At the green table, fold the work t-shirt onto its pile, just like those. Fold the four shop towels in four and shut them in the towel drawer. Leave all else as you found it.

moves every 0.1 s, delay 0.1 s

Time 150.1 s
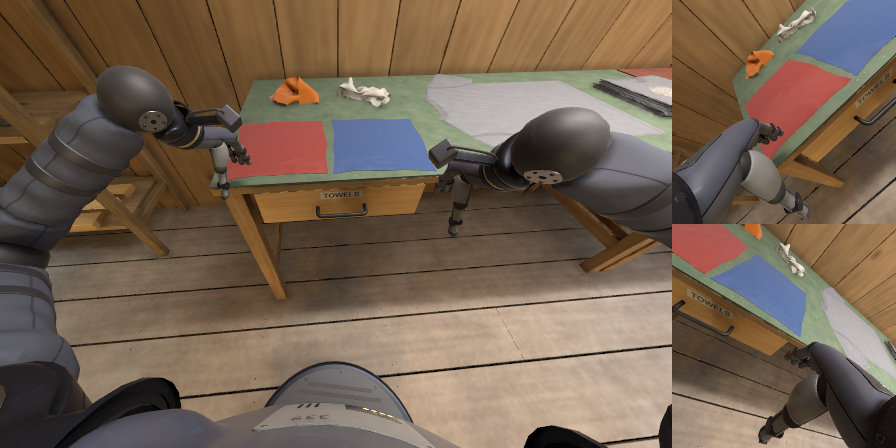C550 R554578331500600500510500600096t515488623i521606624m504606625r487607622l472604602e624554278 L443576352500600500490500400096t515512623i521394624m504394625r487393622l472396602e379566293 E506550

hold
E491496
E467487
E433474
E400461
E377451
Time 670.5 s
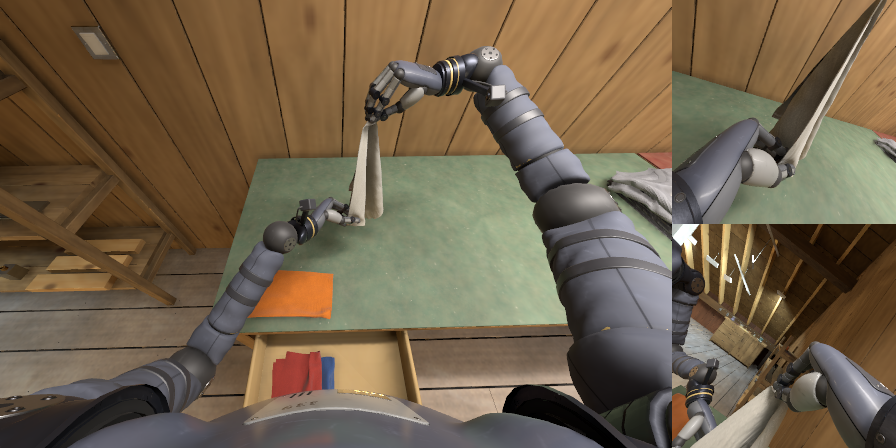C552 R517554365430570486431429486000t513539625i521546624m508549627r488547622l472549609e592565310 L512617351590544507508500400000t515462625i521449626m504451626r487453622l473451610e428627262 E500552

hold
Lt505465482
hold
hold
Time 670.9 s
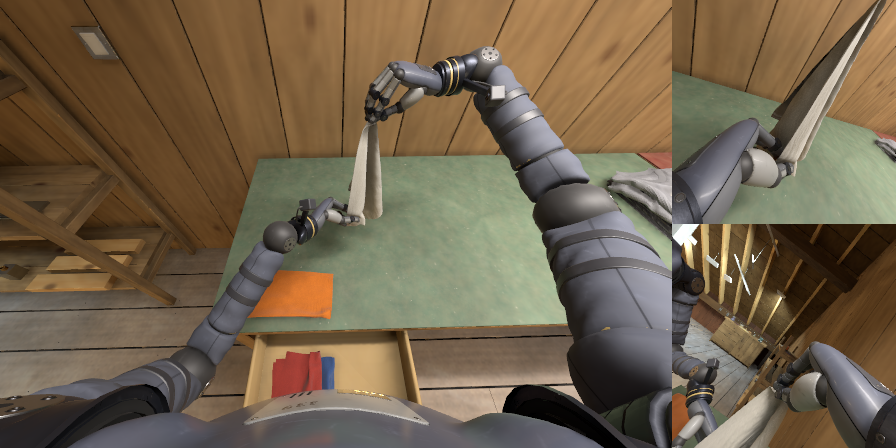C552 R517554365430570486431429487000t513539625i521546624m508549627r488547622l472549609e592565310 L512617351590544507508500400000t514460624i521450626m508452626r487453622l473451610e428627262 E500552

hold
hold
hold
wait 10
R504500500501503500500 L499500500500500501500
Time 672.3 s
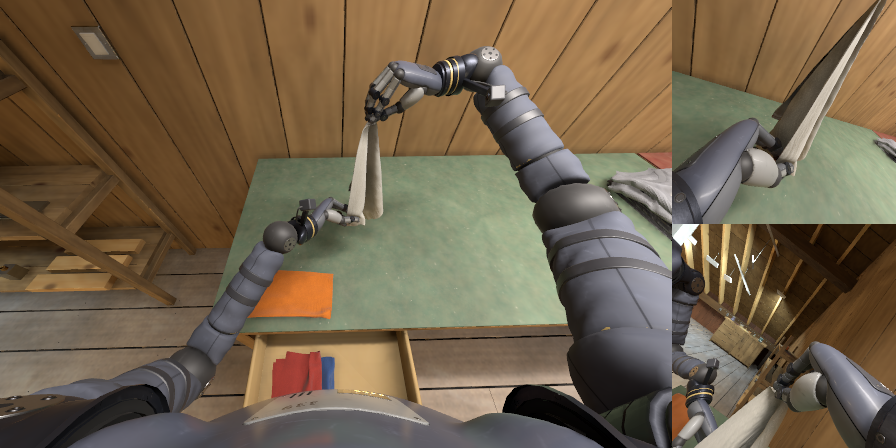C552 R517554365430570486431429487000t513539625i521546624m508549627r488547622l472549609e592565310 L512617351590544507508500400000t514460624i521450626m508452626r487453622l473451610e428627262 E500552

R508501499501507500500 L499499500500500502500
R512502498500512500500 L499498501500501504500
R515502498500515499500e530505479 L499497501501501505500
R517503499500516499500e531503477 L498497501501501506500e494496509
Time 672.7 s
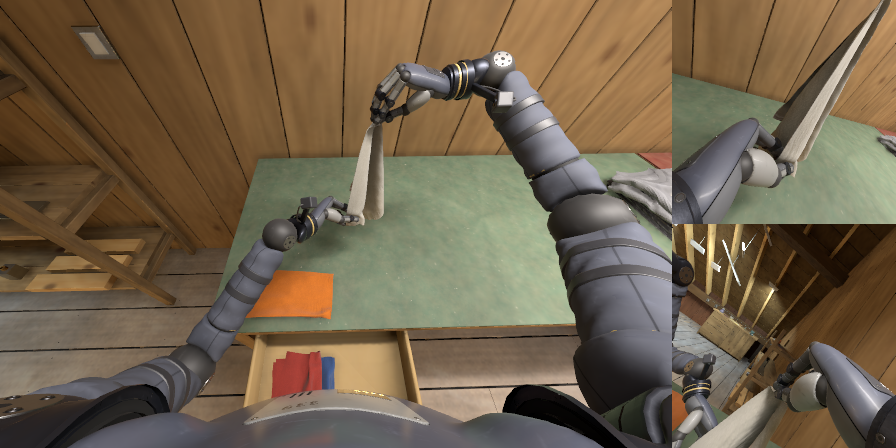C552 R522554365430571498429430497000t513539625i521546624m508549627r488547622l472549609e601568304 L511616352587548506507501400000t514460624i521450626m508452626r487453622l473451610e427626264 E500552

R516503500500516499500 L498497501501501506500
R516504500500516499500 L498495503501502506500
R516505500500517499500 L498496503502502507500
R517505500500517499500 L498495503502501507500
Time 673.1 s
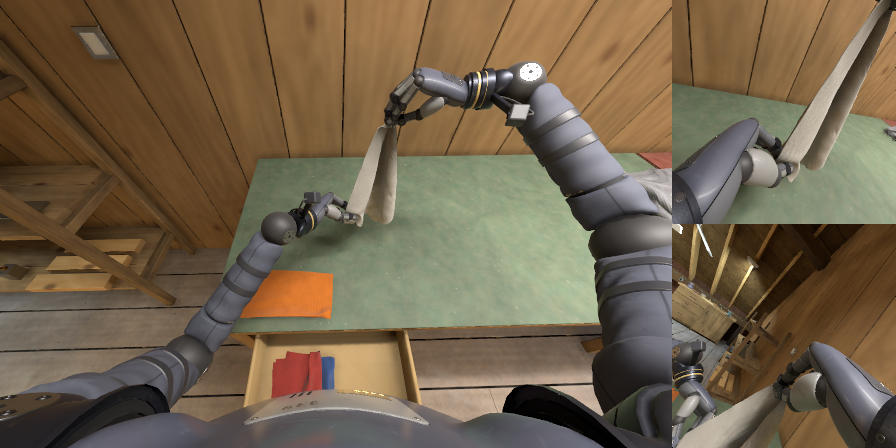C552 R528556365432572512429431512000t513540625i521546624m508549627r488547622l472549609e610569297 L510615352584555505505503400000t514460624i521450626m508452626r487453622l473451610e426625267 E500552

R517505501499516499500 L498495502502501508500
R517506501499516499500 L498494502502502508500
R517506501499517498500 L498494503502502509500
R518507501499517498500 L498492504503502509500
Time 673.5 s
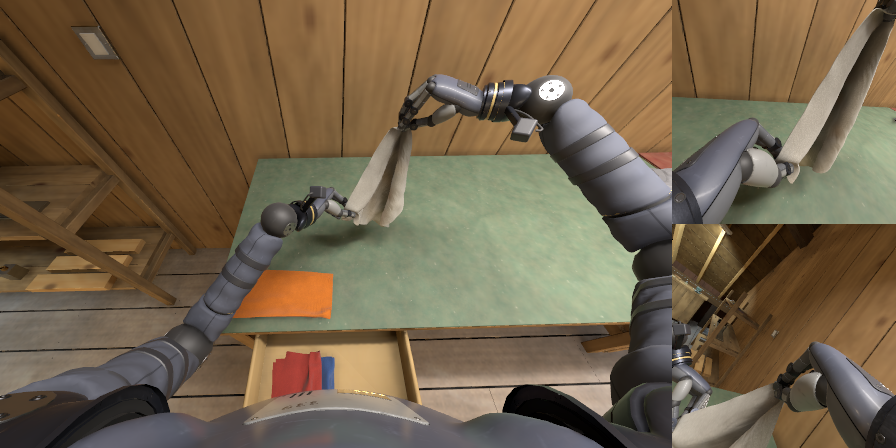C552 R535558367438573527433432530000t514540625i521547624m508548626r488547622l472549609e619568287 L509613353577564505502506400000t514460624i521450626m508452626r487453622l473451610e425623272 E500552

R519507502499516498500e517486478 L498491504504502510500
R520508503499516497500 L499491505504501511500
R519508503499516497500 L499490505504501511500
R518509503498516498500 L499489505504502512500
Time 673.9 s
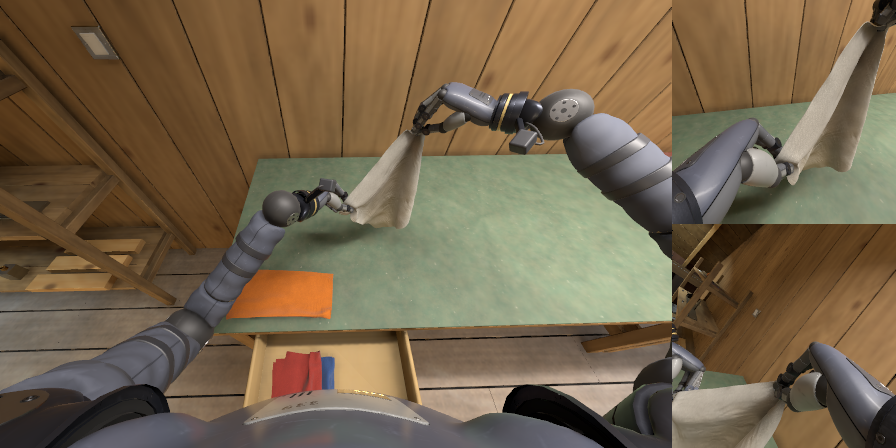C552 R545562368450576541441435548000t514540625i521547625m508548626r488547622l472549609e628561275 L508610356565576508498512401000t514460624i521450626m508452626r487453622l473451610e425618280 E500552

R518509504498516498500 L498489506505502512500
R517510504497516497500 L498488507505501512500
R517509503497516497500 L499487507506501512500
R517509503497517498500 L499485508506501512500
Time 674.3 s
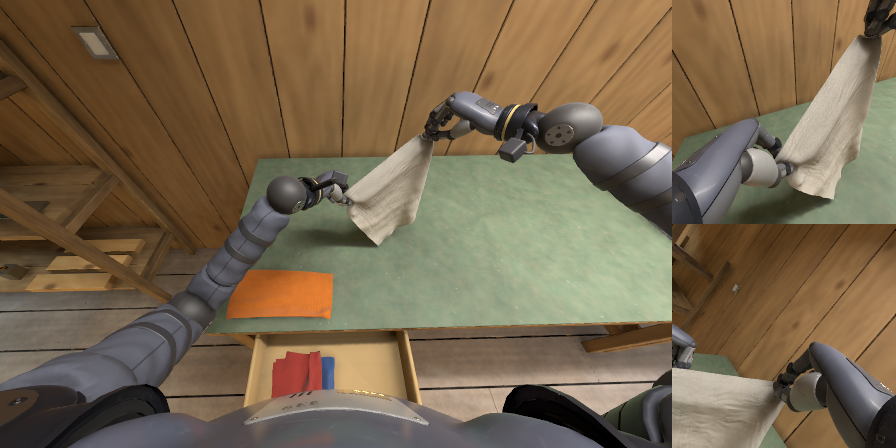C552 R553567370463580548452439563000t514540625i521547625m508549627r488547622l472549609e631557270 L507605359551585513493519402000t514460624i521450626m508452625r487453622l473451610e425613288 E500552

R516510504497517498500 L499483509506501512500
R515511505497516498500 L499481510507501512500
R515510505497516498500 L498479511508500512500
R513510505496517498500 L498478512508500512500
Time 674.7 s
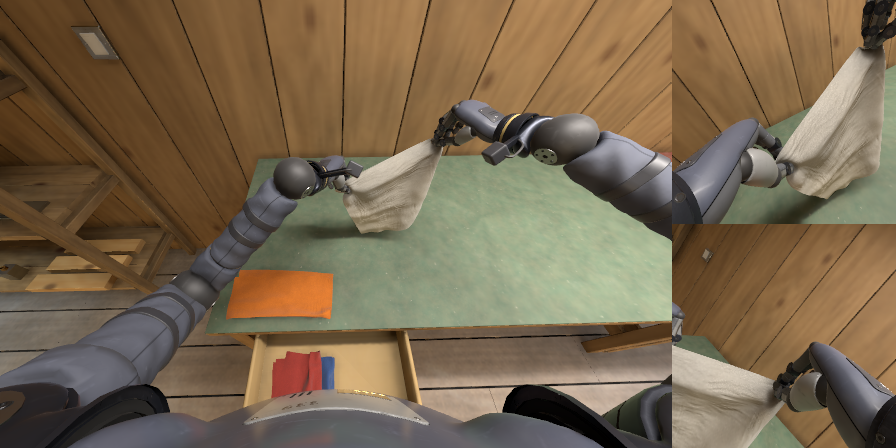C552 R559571372475582551465443574000t514540625i521547625m508549627r488547622l472549609e631558269 L506598363537591520489526404000t514460624i521450626m508452625r487453622l473451610e427608294 E500552

R511510505496517498500 L499476512509501512500
R508509504496515498500 L499474512509501512500
R506508503496514498500 L498472512510500511500e498472521
R504506503496513499500e495501511 L499473511509500510500e492469520
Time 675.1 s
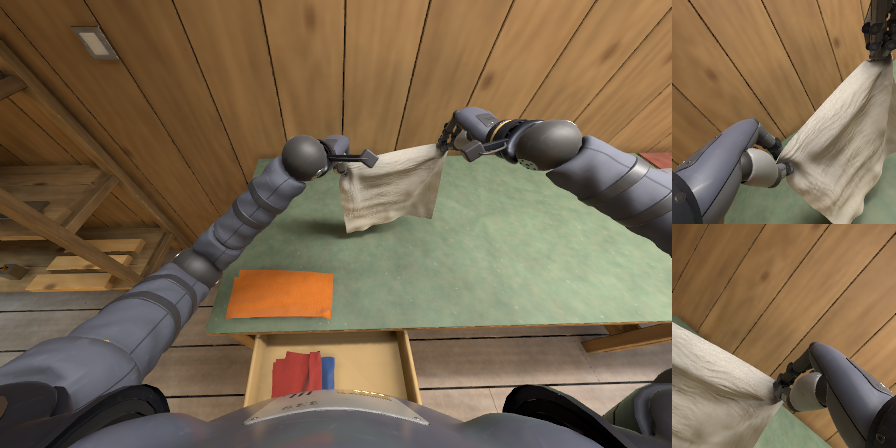C552 R564575373489586550482448584000t515540625i521548625m508549627r488547622l472549609e630560271 L505588368522592531483535408000t514460624i521450626m508452625r487453622l473451610e429600302 E500552

R503505503497511499500 L498476510508500508500e494474516
R502504502497508499500 L498481507506501506500
R501504501498505499500 L498487505505501504500
R501501500499503499500 L499493502
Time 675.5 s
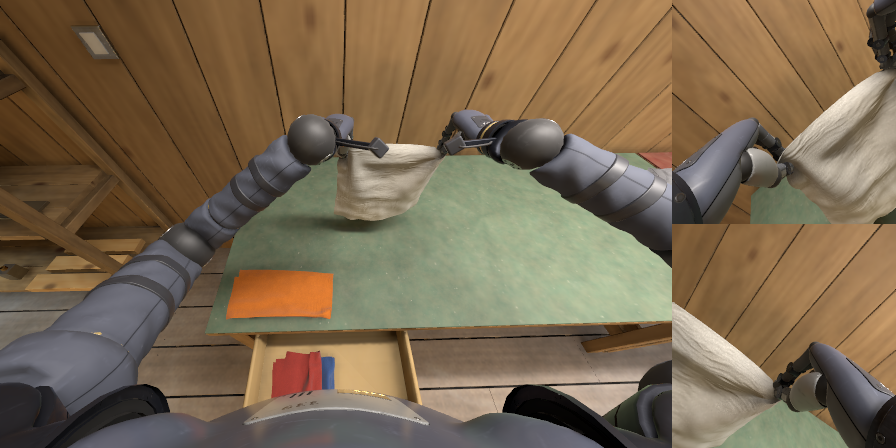C552 R565577374496588548494452588000t515540625i521548625m508549627r488547622l472549609e628561276 L505578372512590541478543412000t514460625i521450626m507452625r487453622l473451610e428589309 E500552

hold
hold
hold
hold
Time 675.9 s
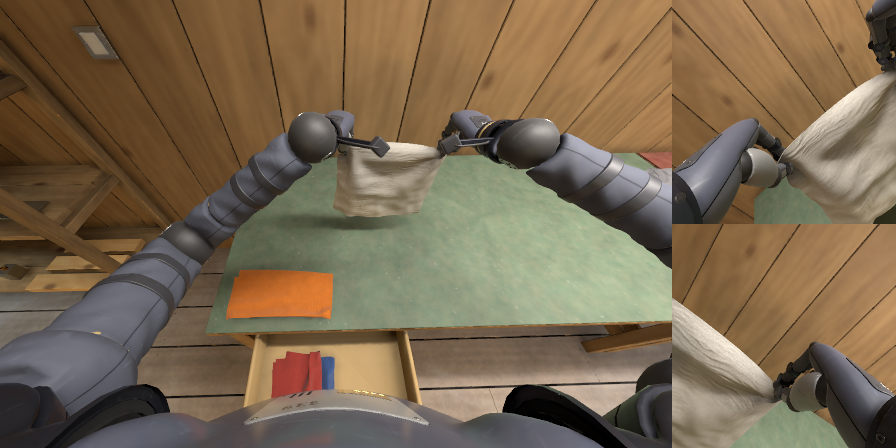C552 R565577374497588547495453588000t515540625i521548625m508549627r488547622l472549609e627562277 L505577373511590542477544413000t514460625i521450626m507452625r487453622l473451610e428588310 E500552

hold
hold
hold
hold
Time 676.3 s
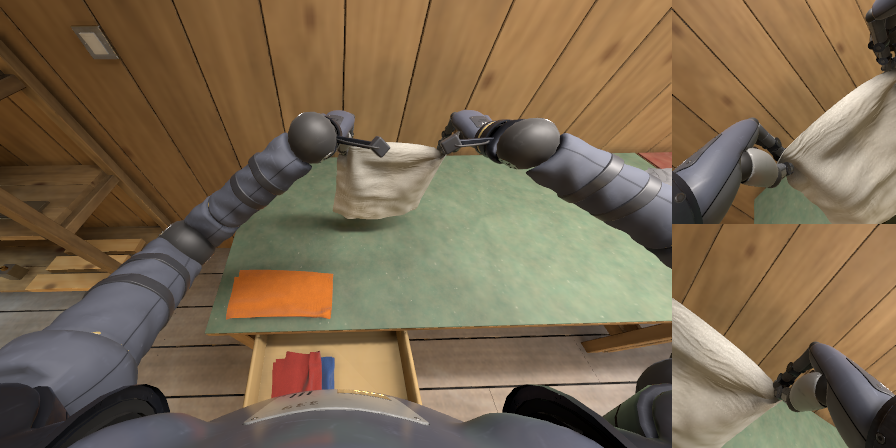C552 R565577374497588547495453588000t515540625i521548625m508549627r488547622l472549609e627562277 L505577373511590542477544413000t514460625i521450626m507452625r487453622l473451610e428588310 E500552

hold
hold
R502501500
hold
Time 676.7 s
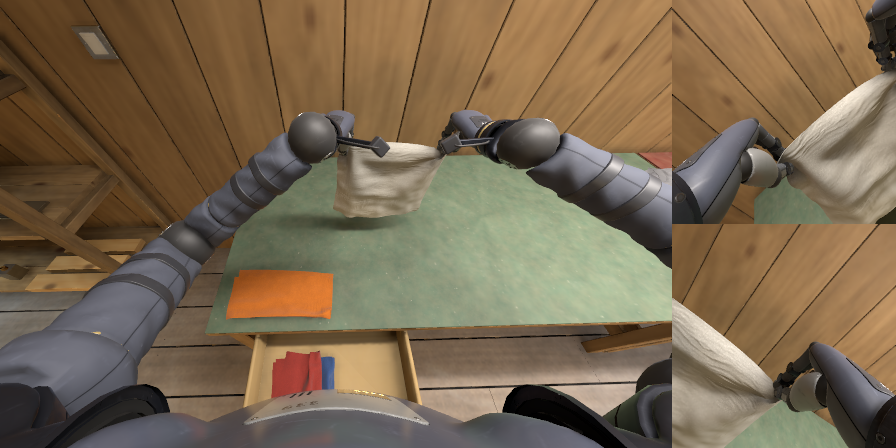C552 R565577374497588547495453588000t515540625i521548625m508549627r488547622l472549609e627562277 L505577373511590542477544413000t514460625i521450626m507452625r487453622l473451610e428588310 E500552

hold
hold
hold
hold
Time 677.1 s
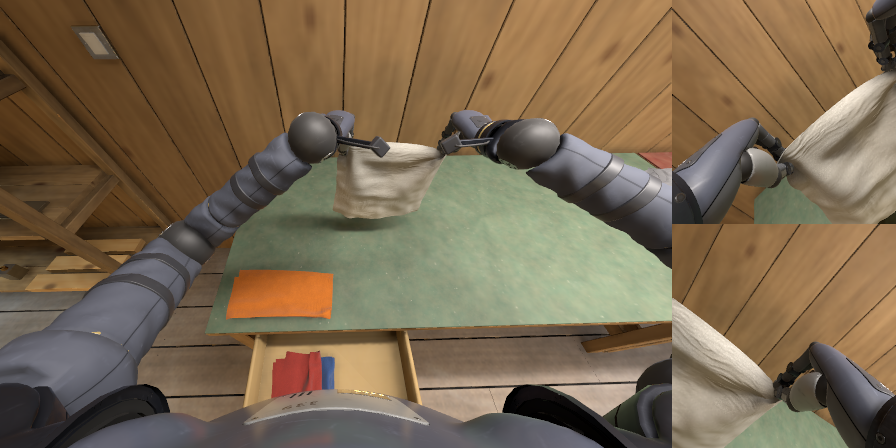C552 R565577374497588547495453588000t515540625i521548625m508549627r488547622l472549609e627562277 L505577373511590542477544413000t514460625i521450626m507452625r487453622l473451610e428588310 E500552

hold
hold
hold
hold
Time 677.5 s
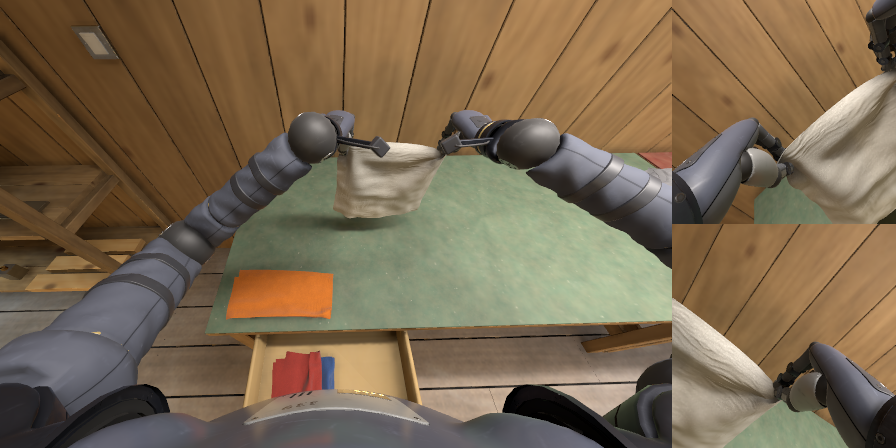C552 R565577374497588547495453588000t515540625i521548625m508549627r488547622l472549609e627562277 L505577373511590542477544413000t514460625i521450626m507452625r487453622l473451610e428588310 E500552

hold
hold
hold
hold
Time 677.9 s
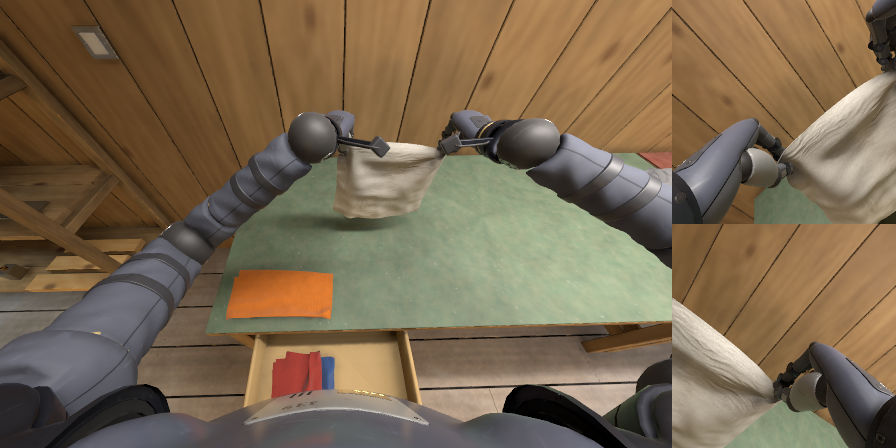C552 R565577374497588547495453588000t515540625i521548625m508549627r488547622l472549609e627562277 L505577373511590542477544413000t514460625i521450626m507452625r487453622l473451610e428588310 E500552

hold
R504505506 L501504506501500500500
R506510512 L503509512502500499500
R508518515 L505518515502501499500
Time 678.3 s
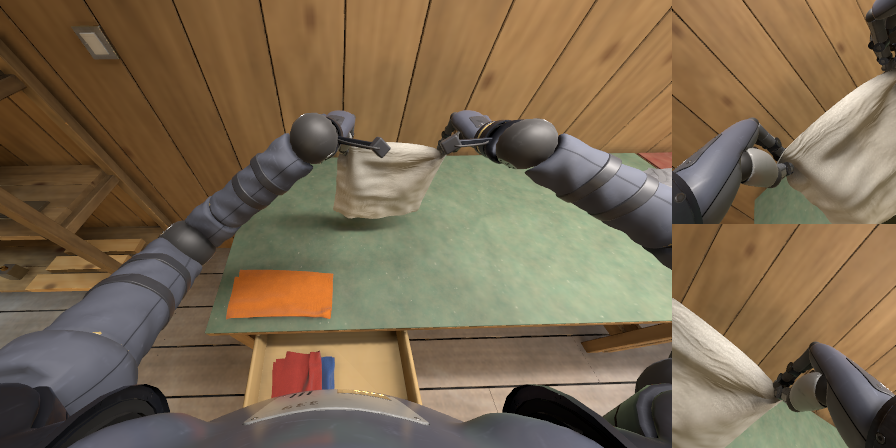C551 R565578376498588547495453588000t515540625i521548625m508549627r488547622l472549609e627562277 L505578374511589543477545414000t514460625i521450626m507452625r487453622l473451610e428588310 E500552

R508525514 L505525514502502499500
R506529504 L503529504501502499500
R503530492500499500500 L500530492501502499500
R502529483 L498529483501503499500
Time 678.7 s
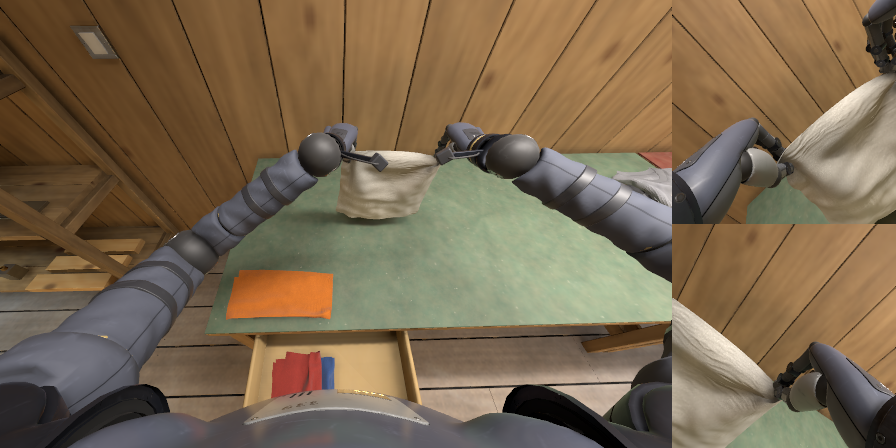C552 R567588379497588547495453588000t515540625i521548625m508549627r488547622l472549609e626565277 L507588377513589545476547415000t514460625i521450626m507452625r487453622l473451610e429592307 E500552

R502528480 L498527480500503500500e486516485
R502527479500499499500 L498527479500503500500e487514485
R502527478 L499527479e488515484
R503526477 L499526477500502500500
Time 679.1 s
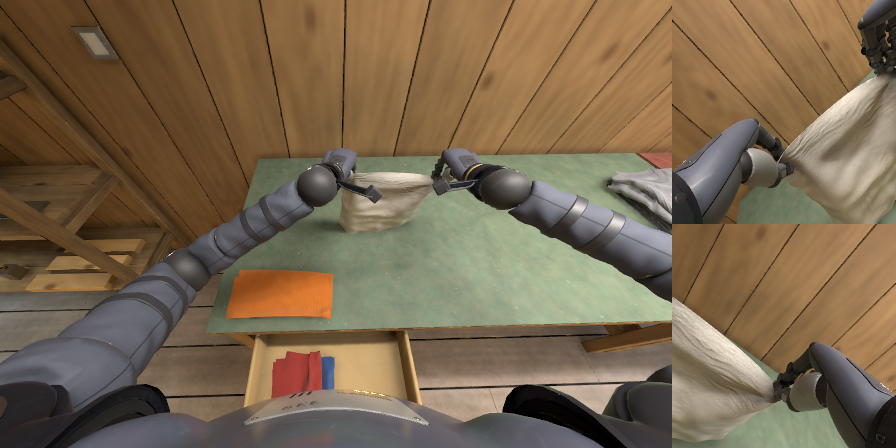C552 R568601370497588547494452588000t515540625i521548625m508549627r488547622l472549609e629569269 L508601369514588545472547416000t514460625i521450626m508452625r487453622l473451610e423601300 E500552

R502524476499499500500 L499524475499503500500
R502524475 L499524475499503499500
R502524475500499499500 L499524475500502499500
R503524475500499499500 L499524475500503500500
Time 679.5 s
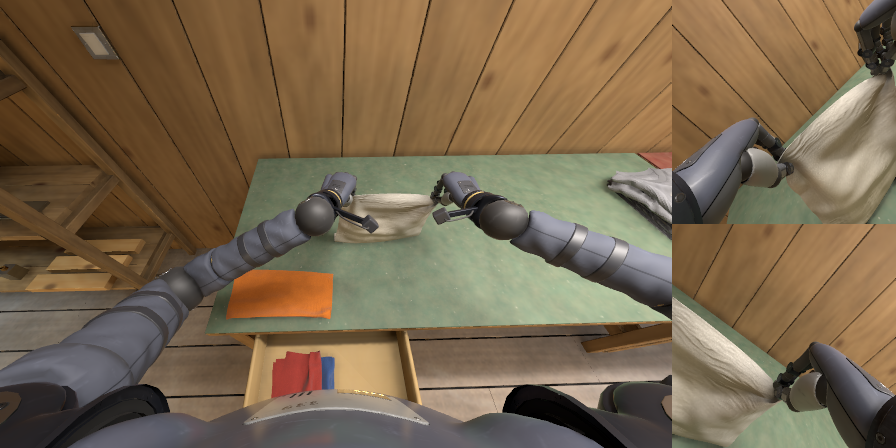C552 R568611360496588547493452588000t515540625i521548625m508549627r488547622l472549609e631569262 L508611359516588544470547417000t514460625i521450626m508452625r487453622l473451610e420608293 E500552

R503524475 L499523475500503500500
R502524474499499500500 L499524474499503500500
R502524474 L499523474499503500500
R502523474499498499500 L498523474500503500500e488508481
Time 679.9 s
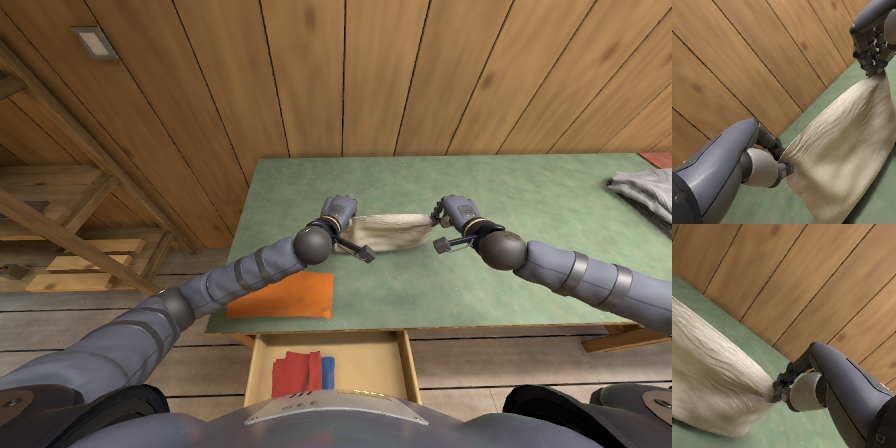C552 R568619351495588547492452588000t515540625i521548625m508549627r488547622l472549609e633569257 L508619349517588544466547418000t514460625i521450626m508452625r487453622l473451610e417612287 E500552

R503524474 L499523474500503499500
R503524474 L499523474500503499500
R502523474 L499522474500503500500
R502523474500499499500 L499522473500503500500
